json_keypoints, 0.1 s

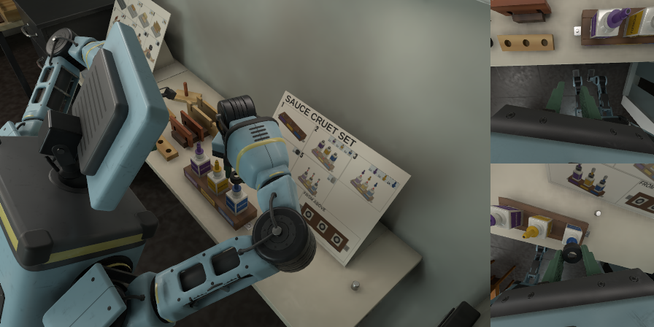R 467 -98 177, 0 0 -100, 49 -87 0, 34. L 357 159 169, 0 0 -100, -26 -97 0, 30. Base. Camera 82 -590 897, 44 52 -73, 77 -63 1
{"right": {"points": [467.1, -98.3, 296.8, 453.3, -74.6, 176.9, 479.8, -121.9, 176.7]}, "left": {"points": [356.8, 159.3, 288.9, 350.5, 134.8, 168.9, 363.5, 183.3, 168.8]}, "base": [0.0, 0.0, 0.000]}

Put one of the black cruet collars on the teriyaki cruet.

{"right": {"points": [467.3, -99.0, 284.4, 456.8, -79.5, 164.7, 477.3, -115.8, 164.2]}, "left": {"points": [356.3, 158.8, 289.2, 350.0, 134.3, 169.3, 363.0, 182.8, 169.2]}, "base": [-0.2, 0.0, 0.000]}
